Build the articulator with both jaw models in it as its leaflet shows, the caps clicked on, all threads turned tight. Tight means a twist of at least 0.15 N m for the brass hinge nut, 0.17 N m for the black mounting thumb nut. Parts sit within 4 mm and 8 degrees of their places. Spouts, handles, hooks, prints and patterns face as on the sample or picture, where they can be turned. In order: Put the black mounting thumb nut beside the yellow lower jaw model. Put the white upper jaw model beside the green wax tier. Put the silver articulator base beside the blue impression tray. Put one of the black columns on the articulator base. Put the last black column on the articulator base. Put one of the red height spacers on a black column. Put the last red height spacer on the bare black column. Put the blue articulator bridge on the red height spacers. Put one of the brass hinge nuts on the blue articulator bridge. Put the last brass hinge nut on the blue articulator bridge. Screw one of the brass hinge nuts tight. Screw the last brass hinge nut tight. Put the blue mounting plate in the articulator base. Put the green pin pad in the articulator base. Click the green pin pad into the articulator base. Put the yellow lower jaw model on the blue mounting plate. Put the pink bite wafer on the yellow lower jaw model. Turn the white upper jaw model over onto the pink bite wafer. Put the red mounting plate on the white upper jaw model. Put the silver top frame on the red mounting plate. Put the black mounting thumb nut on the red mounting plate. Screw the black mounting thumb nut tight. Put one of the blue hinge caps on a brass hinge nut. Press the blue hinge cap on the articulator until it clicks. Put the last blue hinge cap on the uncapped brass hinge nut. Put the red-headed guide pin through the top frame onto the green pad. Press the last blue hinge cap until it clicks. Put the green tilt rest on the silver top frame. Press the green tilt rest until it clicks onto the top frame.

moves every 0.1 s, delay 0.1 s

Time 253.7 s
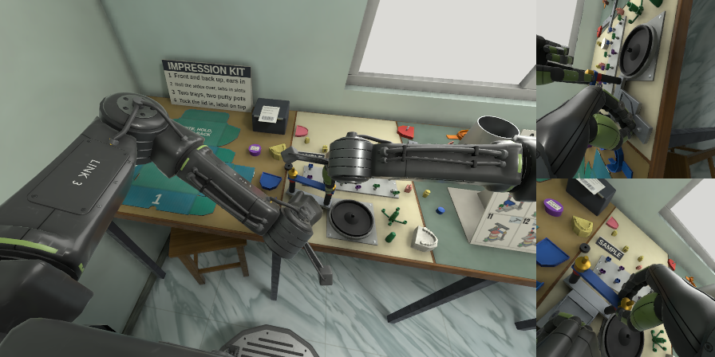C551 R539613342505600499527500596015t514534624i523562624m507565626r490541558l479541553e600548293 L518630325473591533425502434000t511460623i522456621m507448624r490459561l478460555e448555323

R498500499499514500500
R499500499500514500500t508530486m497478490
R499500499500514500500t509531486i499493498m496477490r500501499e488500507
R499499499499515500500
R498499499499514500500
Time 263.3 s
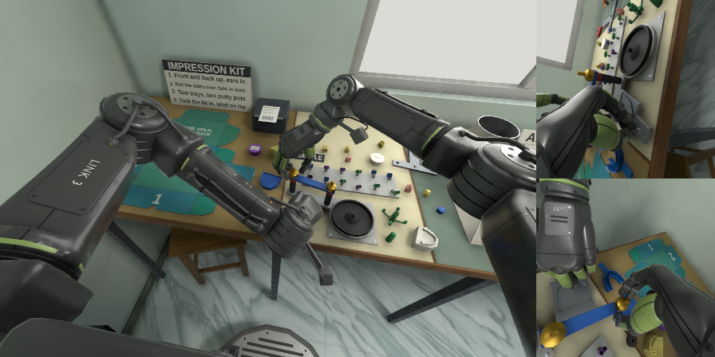C551 R518612353500600500404500471029t515525624i524569626m506569625r490540566l478539559e580560301 L518630325473591533425502434000t511461623i522457621m507448624r490459561l478460555e448555323

Rt500505500m500495500
Rt500503499i500498499m500499499
Rt501508498i499495498m500497498r500500498l501501498
Rt501507498r500500497
Rl501501497
Rt501509498i499494499m500497499r500500497
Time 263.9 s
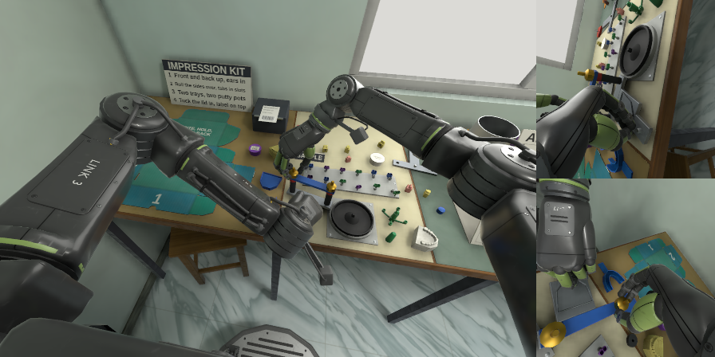C551 R518612353500600500404500471018t515531624i524564625m506563624r490540563l479540557e580560301 L518630325473591533425502434000t511461623i522457621m507448624r490459561l478460555e448555323

Rt501511497i499493498m500496499r500500497l500500498
Rl500500498
Ri499492498m500495499r500500497l500500498
Rt501509497i499493498l500501498
Rt501509498m500496499r500501497l500501498
Rt500508498i499494499m500497499l500501498
R499499500501501500500t500507499r500501498l500501498
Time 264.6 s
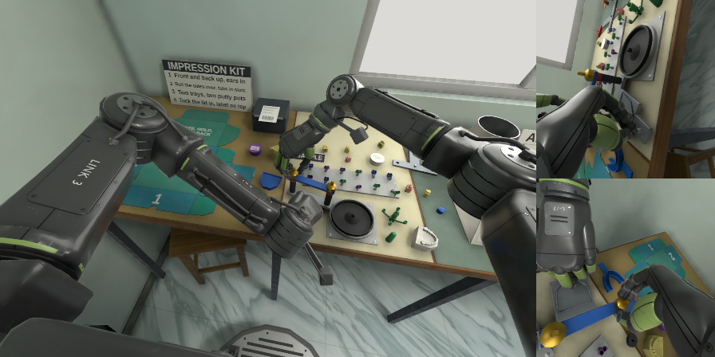C551 R518612353500600500404500471017t515531624i524563625m506562625r490541559l479541553e580560301 L518630325473591533425502434000t511461623i522457621m507448624r490459561l478460555e448555323

R499499500501506500500t500506499i499495499m500498499
R500499499500524499500t500505499i499496499r499501499
R500499499500542499500t500503499i499497499m501500500r499501500l500500501e537490486
R500500499500545500500r500500502
R500500499500540500500t501502499i500498499r500500503l501499502e523480490
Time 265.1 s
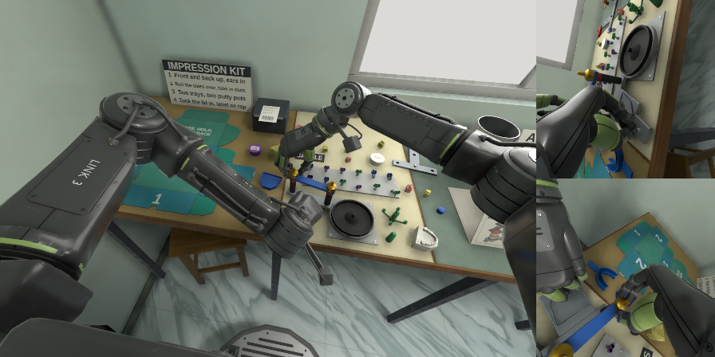C551 R518612353502600501400502505017t514531624i524563626m506563625r490542557l478542552e590558298 L518630325473591533425502434000t511461623i522457621m507448624r490459561l478460555e448555323

R499500499500537500500m500499499l501499502
R499500499500535500500t502503499i500497499m499498499r500500502l501499502
R499500499500534500500t502506499i499496499m499497499e503494498 Le500506499
R499500499499534500500t503509498i499494499m499496499r500500498l500500499
R498499499500530500500t503511497i499493498m500495498l500501498
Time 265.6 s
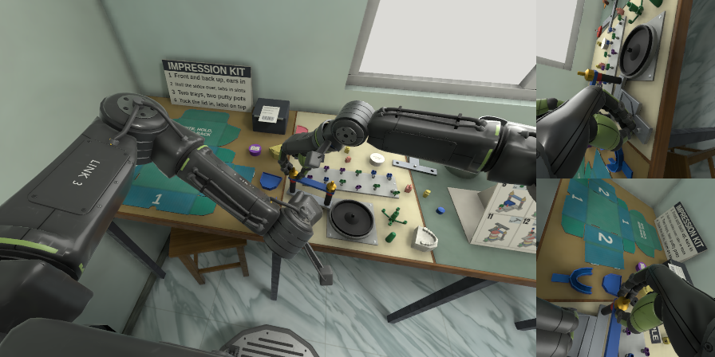C551 R518613353502600500426501567018t514531624i524563625m506563625r490542560l479540554e597550295 L518631325473591533425502434000t511461623i522457621m507448624r490459561l478460555e448556323

R498499499500522500500t503511497
R499499500500517500500t503510497r500501498l500501498 Li505488505
R499499500500515500500t503508498i498495499m500497499
R498499499500514500500t503505499i499497499m500499500
R498499500500514500500
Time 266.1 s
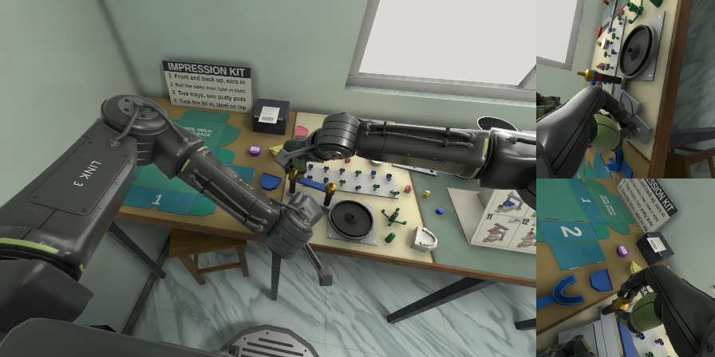C551 R518613352501600500462500593017t515531624i524563625m506562624r490542557l478542551e594551296 L518631325473591533425502434000t511461623i522457621m507448624r490459561l478460555e448556323

R499499500500515500500
R499499499500516500500t502507498i499496499m500498499e491497505
R498499500500528499500t502506498i499497499
R498499500499544499500i499496499l500500501
R498499500499553499500t502508498i499495499
